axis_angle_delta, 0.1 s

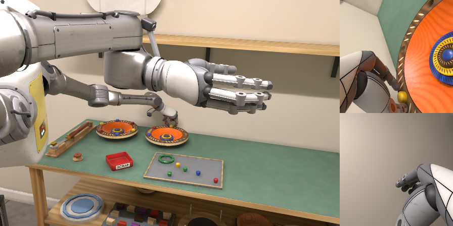R 552 -476 637, 100 -1 0, -1 -99 -13, 104, tips 9 -10 133, 25 112 135, 7 113 135, -11 113 131. L 755 666 61, 25 41 -88, -89 46 -3, 15, tips 15 -29 134, 17 -73 136, 7 -47 74, -11 -44 68. Base. Camera 285 -930 749, 26 90 -34, 96 -26 4

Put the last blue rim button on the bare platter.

right position: 0.0 0.0 0.0; rotation: 0.29 -0.93 0.22 0.1
left gripper: 1.5; thumb: 0.0 0.0 0.0; index: 0.0 0.0 0.0; middle: 0.0 0.0 0.6; ring: 0.0 0.0 0.4
base: 0.0 0.0 0.0
